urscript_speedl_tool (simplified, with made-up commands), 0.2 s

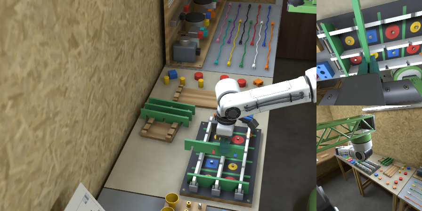R 181 973 1088, 0 100 0, 28 0 96, 8. Base. Camera 1081, -3 59 81, 100 4 0

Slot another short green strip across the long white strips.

speedl(in_tool([-0.103, -0.074, 0.024, 0.00, -0.04, -0.07]), a=5)
rq_move(254)
set_base([0.000, 0.000, 0.00])
